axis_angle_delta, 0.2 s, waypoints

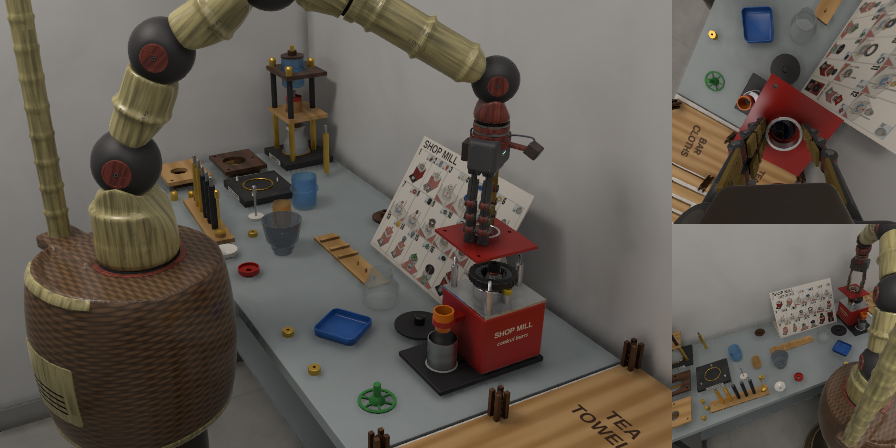R 457 -505 266, 0 1 -100, 97 25 0, 56. Camera -686 -1222 907, 65 62 -43, 69 -73 -2

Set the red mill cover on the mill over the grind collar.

position: -0.4 -2.7 -1.7; rotation: -0.37 -0.03 0.93 1.7; gripper: 4.6
